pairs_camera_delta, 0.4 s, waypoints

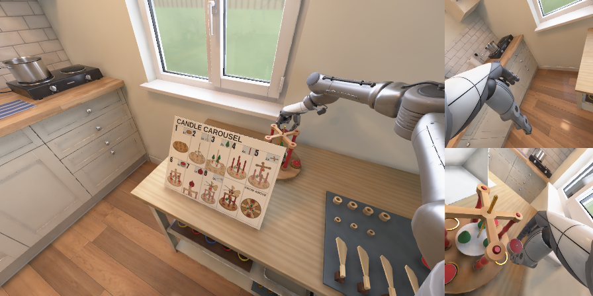R 298 -87 818, -2 75 67, -92 -28 28, 20, tips 14 25 134, 17 74 135, 7 48 68, -11 46 60. L -539 -34 280, 1 75 66, 41 60 -68, 104, tips 9 10 133, 25 -112 135, 6 -113 135, -11 -113 131. Base. Camera 1386, 0 -75 -66

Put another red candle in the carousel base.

R: position x=+0 y=+50 z=+44 rotation rx=+0.3 ry=+0.1 rz=-0.1 grip=-15 thumb thumb_x=+1 thumb_y=+8 thumb_z=-1 index index_x=+1 index_y=-7 index_z=-1 middle middle_x=+0 middle_y=+0 middle_z=+0 ring ring_x=+0 ring_y=-1 ring_z=+1 | L: position x=-1 y=+0 z=+1 rotation rx=+0.0 ry=+0.1 rz=-0.1 | base forward=+0 left=+0 turn_left=+0.0
